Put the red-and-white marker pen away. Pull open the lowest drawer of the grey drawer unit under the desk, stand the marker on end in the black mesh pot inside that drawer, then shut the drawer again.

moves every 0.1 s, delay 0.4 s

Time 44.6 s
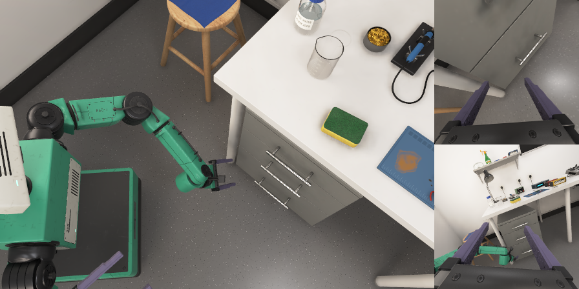C570 R467695251572507569560543433080e410759195 L524834344565569533512533406080e445751369

done
